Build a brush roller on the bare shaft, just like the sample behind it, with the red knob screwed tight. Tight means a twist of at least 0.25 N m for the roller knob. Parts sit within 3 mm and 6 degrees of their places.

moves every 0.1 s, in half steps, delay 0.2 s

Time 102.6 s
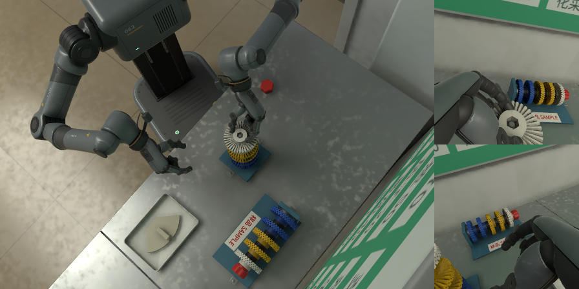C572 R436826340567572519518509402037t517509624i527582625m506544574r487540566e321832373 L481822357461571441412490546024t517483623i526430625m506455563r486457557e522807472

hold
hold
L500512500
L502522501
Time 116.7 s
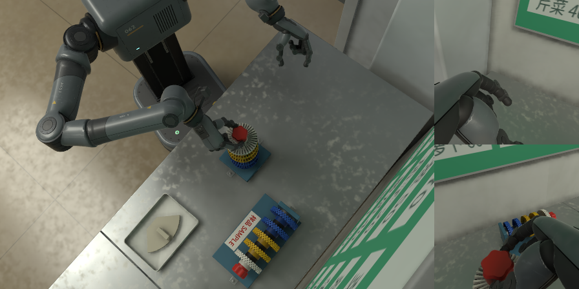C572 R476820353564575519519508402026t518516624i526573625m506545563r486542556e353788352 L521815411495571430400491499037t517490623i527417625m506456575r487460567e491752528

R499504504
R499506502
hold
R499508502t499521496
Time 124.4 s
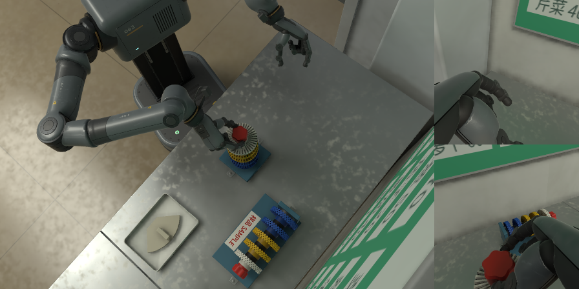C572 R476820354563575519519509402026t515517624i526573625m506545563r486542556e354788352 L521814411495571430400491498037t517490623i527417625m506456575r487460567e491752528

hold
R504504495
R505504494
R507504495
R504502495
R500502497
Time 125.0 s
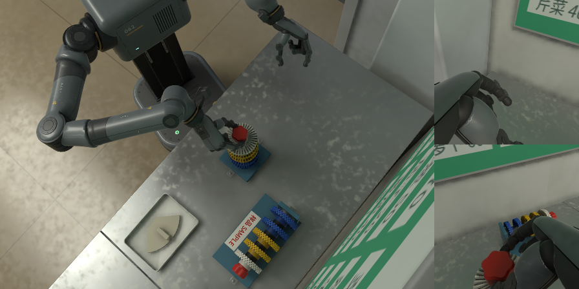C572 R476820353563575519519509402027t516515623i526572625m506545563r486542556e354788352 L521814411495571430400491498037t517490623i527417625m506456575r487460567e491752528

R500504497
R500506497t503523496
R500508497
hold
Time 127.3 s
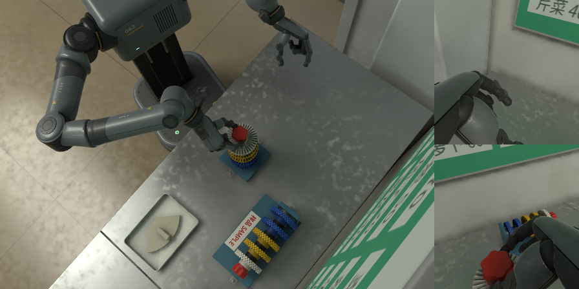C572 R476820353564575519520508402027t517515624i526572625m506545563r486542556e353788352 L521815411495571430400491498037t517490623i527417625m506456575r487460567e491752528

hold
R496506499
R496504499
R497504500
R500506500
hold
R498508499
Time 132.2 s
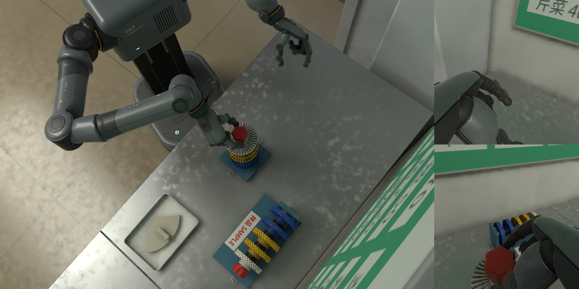C572 R476820355555583511516502401033t517513624i527581625m506543572r487541563e359785352 L521815411494571430400491498037t517490623i527417625m506456575r487460567e491752528

R504498495495466512500r500500501
R504498495494466510500m500500501r500500501
R505500497495466509500
R505498497495466509500
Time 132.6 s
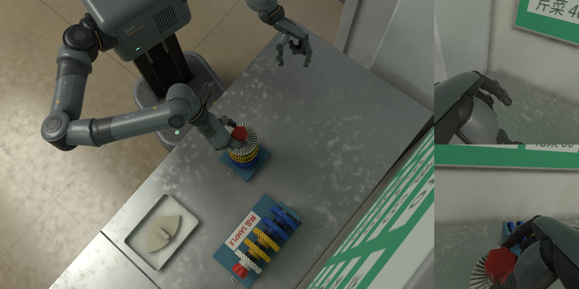C572 R477820354542588521543501410033t517513624i527580625m506544575r487540566e358786352 L521815411495571430400491498037t517490623i527417625m506456575r487460567e491752528

R504498498496468510500
R503500497496470510500
R503500497496474507500
R503500500496482505500
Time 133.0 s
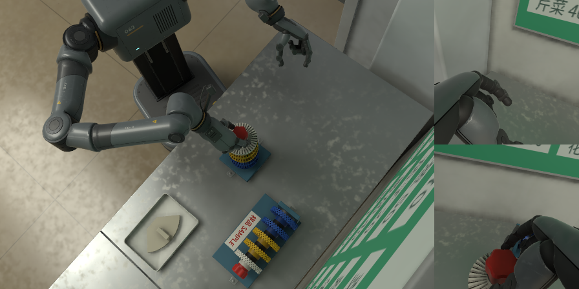C572 R477820354530591527562503421033t517513624i527580625m506544575r487540567e359787352 L521815411495571430400491498037t517490623i527417625m506456575r487460567e491752528

R502500501497490503500
R500498500
hold
hold
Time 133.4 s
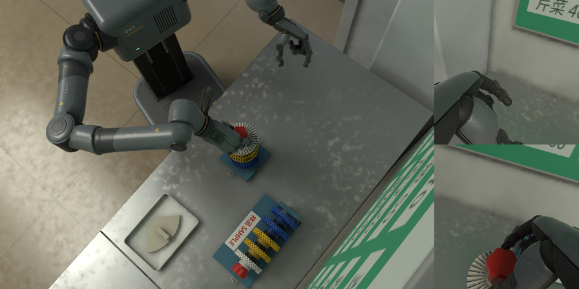C572 R478820354523593528571504429033t517513624i527580625m506544575r487540567e360788351 L521815411495571430400491498037t517490623i527417625m506456575r487460567e491752528

hold
R485502511
R470504516
R460502494
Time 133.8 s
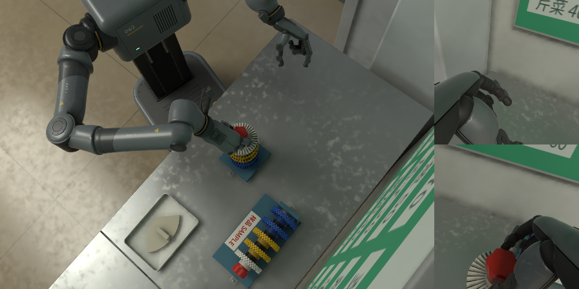C572 R477820354524593528570504429033t517513624i527581625m506544575r487540567e359788352 L522815411494571430400491498037t517490623i527417625m506456575r487460567e491752528

R458502466i499492500
R486502458i499488500
R526502464i499491499
R562502490i500499500
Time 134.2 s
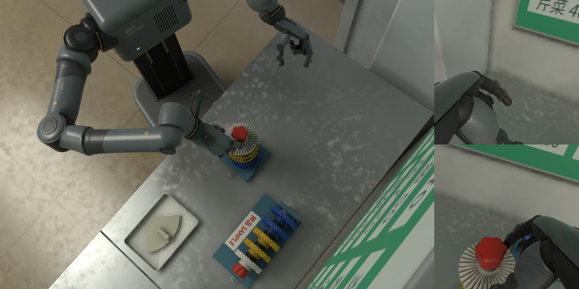C572 R471820350524593528570504429033t517513623i527580625m506544575r487540567e353789352 L521814411494571430400491499037t517490623i527417625m506456575r487460567e491752528

R575502520i500502500
R561500545500500500500
R541502562t507510501
R514504554t509516501 L506502502
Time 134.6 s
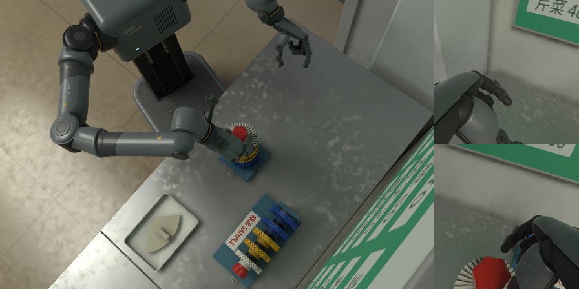C572 R482820352523593529571505430044t510501623i526579625m506544575r487540567e365789352 L521814410495571430400491499037t517490623i527417625m506456575r487460567e491752527

R476504540t506512500
R440506511t501503500
R420508485t499498500 L494498498
R433506458t498497500
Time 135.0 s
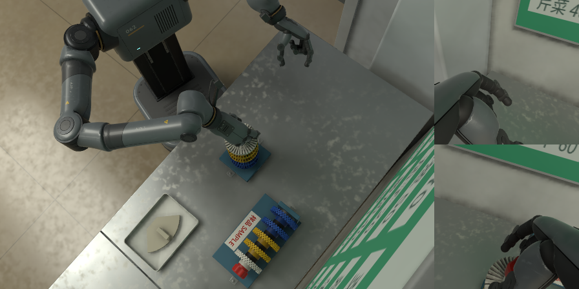C572 R477820359524593528571503430031t519516623i527582625m506544575r487540567e362787351 L522815411494571430400491498037t517490623i527417625m506456575r487460567e490752528

R455506439i499489500 L498500496
R487504446t499499500i498483500
R525498463i499488500
R559500493i500498500
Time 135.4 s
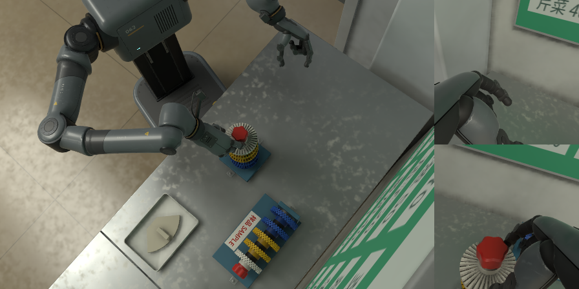C572 R471821348524593529571504429032t517513623i526578625m506544575r487540567e353789352 L521814410495571430400491498037t517490623i527417625m506456575r487460567e491752527

R577502522i500502500 L506502505
R563502544 L505502504
R543502561t507510501i500502500 L502500501
R512504553t508516501
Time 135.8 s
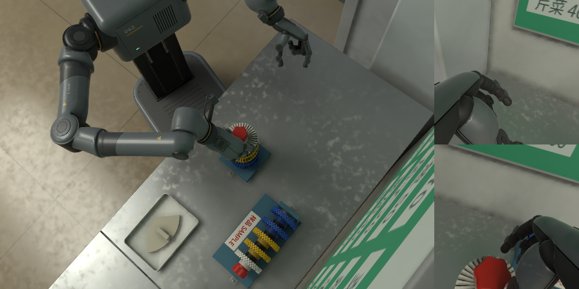C572 R483820354523593529571505430042t512503623i526579625m506544575r487540567e365789352 L520814411495571430400491499037t517490623i527417625m506456575r487460567e491752527

R474504539t505512500 L507502501
R437504511t501503500e440492498
R420508486t499498500e425496501 L493496499
R433506458
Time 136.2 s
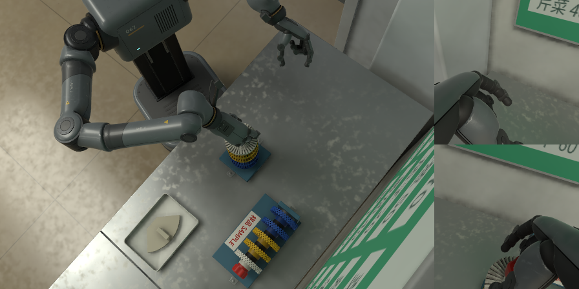C572 R477820359524593528571503430031t518516624i527582625m506544575r487540567e362787351 L522815411494571430400491498037t517490623i527417625m506456575r487460567e490752528

R455506439i499489500 L498500496
R487504446i498483501
R523500462i499488500 L496498499
R558498492i500498500
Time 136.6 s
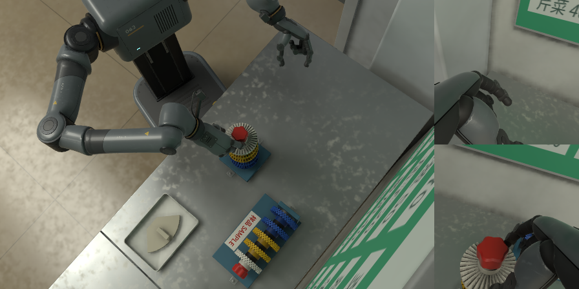C572 R471821349524593529571504429033t517513624i527580625m506544575r487540567e353788352 L521815410495571430400491498037t517490623i527417625m506456575r487460567e491752528

R577500522i500502500 L505502504
R564502545
R543504561t507510501i500502500 L502500501
R511504552t507515501 L506502502
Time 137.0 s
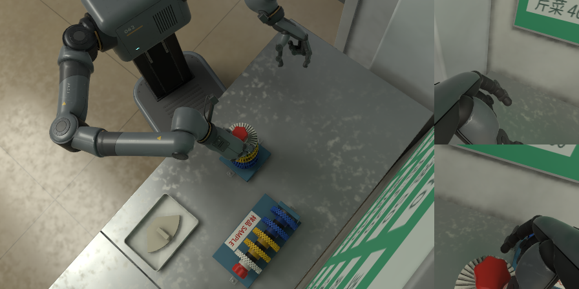C572 R482821352523593530571505430044t511501623i526578625m506544575r487540567e365788352 L521814411494571430400491499037t517490623i527417625m506456575r487460567e491752527

R474502536t504511500
R438504513t501502500 L498500499
R420508486t499498500 L494498498
R433506458 L496498499
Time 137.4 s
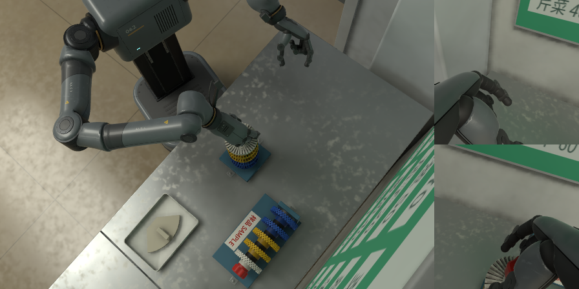C572 R479820360523593528571503430029t518516624i526579625m506544575r487540567e362787352 L522815411494571430400491498037t517490623i527417625m506456575r487460567e490752528

R455506439i499489500
R487504446i498483500 L495498496
R523500462i499488500
R559500490i500498500
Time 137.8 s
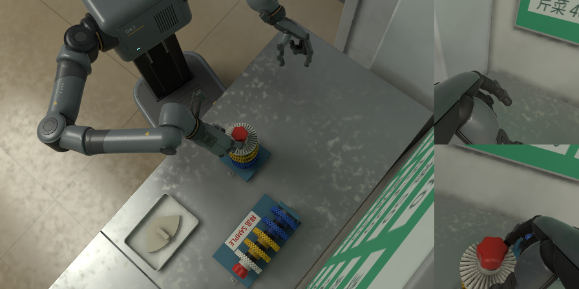C572 R471821349524593529571504429033t517513624i527580625m506544575r487540567e353788352 L521815411495571430400491498037t517490623i527417625m506456575r487460567e491752528

R577500522i500502500 L506502505
R563500547
R544502562t507510501i500502500
R512502553498502499500t508516501 L504502501
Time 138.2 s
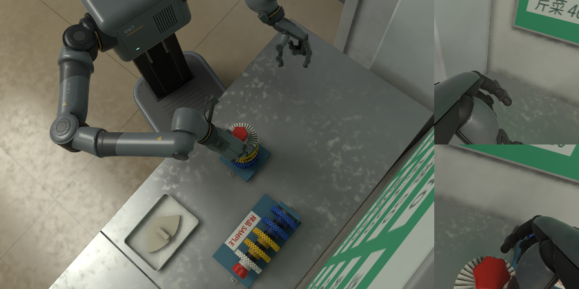C572 R482821352523593530571505430044t510501623i526578625m506544575r487540567e365788352 L521814411494571430400491499037t517490623i527417625m506456575r487460567e490752527

R473502537t505512500
R437504511t501502500
R419508483t499498500 L493498499
R433506458 L496498499
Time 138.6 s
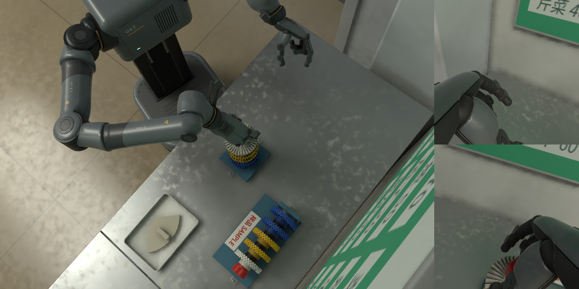C572 R477820359524593528571503430031t518516624i527582625m506544575r487540567e362787351 L522815411494571430400491498037t517490623i527417625m506456575r487460567e490752528

R455506439 L500500497
R487504446i498483501 L495498496
R523500462i499488500
R558500492i500497500
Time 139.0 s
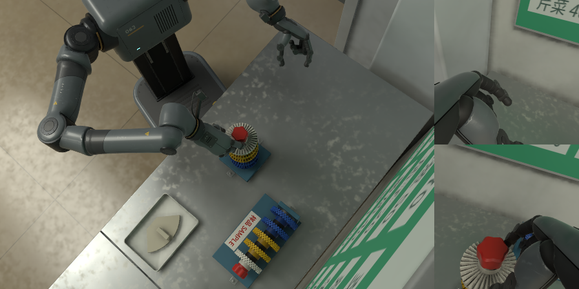C572 R471821349524593529571504430033t517513624i527580625m506544575r487540567e353789352 L521815411495571430400491498037t517490623i527417625m506456575r487460567e491752528

R577500522i500502500 L507502504
R564500545
R543502561e537488503
R511502552t508515501i500501500e509484502 L503502503
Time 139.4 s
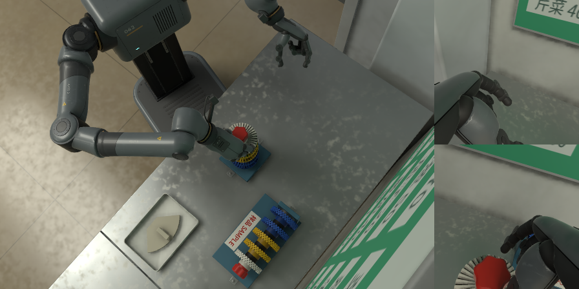C572 R482821352523593529571505430044t511501623i526578625m506544575r487540567e365789352 L521814411494571430400491499037t517490623i527417625m506456575r487460567e491752527

R474502539t505512500 L504504501
R438504510t501503500
R420508486t499499500 L494496498
R433506458t498497500
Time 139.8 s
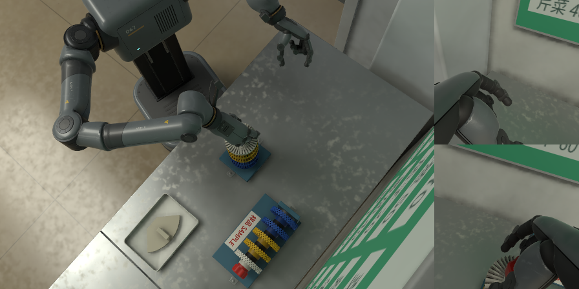C572 R477821359524593528571503430031t518516624i527582625m506544575r487540567e362786352 L522815411494571430400491498037t517490623i527417625m506456575r487460567e490752528

R455504439i499489500
R487502446i498483500 L495498496
R523500462i499488499
R559500490i500498500
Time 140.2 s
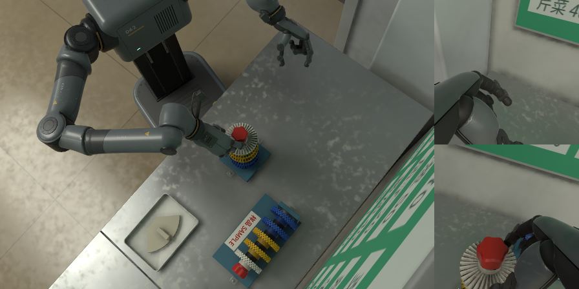C572 R471821348524593529571504430032t517513624i526578625m506544575r487540567e353788352 L521814410495571430400491499037t517490623i527417625m506456575r487460567e491753528

R577502522i500502500 L506504505
R564502545i500504501 L505502504
R543502561t507510501
R512502553t508515501i500501500 L504502501
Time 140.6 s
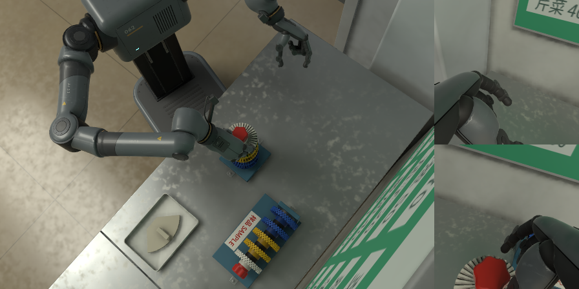C572 R482821352522593530571505430044t511501623i526578625m506544575r487540567e365788352 L521814411494571430400491499037t517490623i527417625m506456575r487460567e491752527

R477504536t505512500
R456504499t501502500
R451506468t499498500 L494496498
R472504465 L497498497
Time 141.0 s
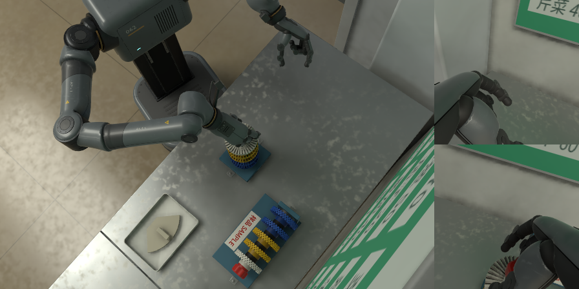C572 R481821358523593528571504430029t518516623i526579625m506544575r487540567e363787352 L522815411494571430400491498037t517490623i527417625m506456575r487460567e490752528

R496504480
R505502494
hold
hold
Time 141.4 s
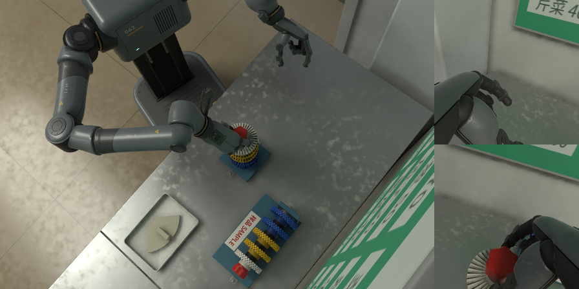C572 R478822354523593529571504429032t517513624i527580625m506544575r487540567e360788351 L522815411495571430400491498037t517490623i527417625m506456575r487460567e490752528

hold
R486502509
R471502515
R460502494
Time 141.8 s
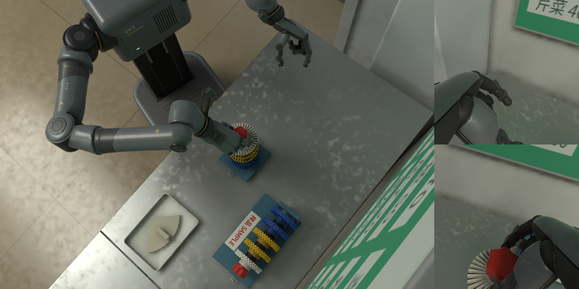C572 R477821354524593529571504429033t517513624i527581625m506544575r487540567e359788352 L522815411494571430400491498037t517490623i527417625m506456575r487460567e491752528

R458502466i499492500
R484500457i499488500
R526500464i499490500
R562500490i500498500
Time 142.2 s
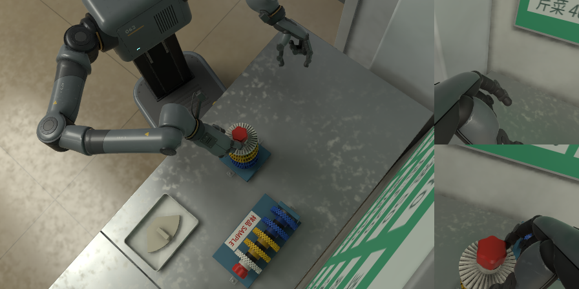C572 R470822350524593529571504429033t517513624i527580625m506544575r487540567e353788352 L521814411494571430400491499037t517490623i527417625m506456575r487460567e491752528

R575502520i500502500
R560500544
R542502561t507510501 L500500503
R512504553t508515501e504486501 L506502502
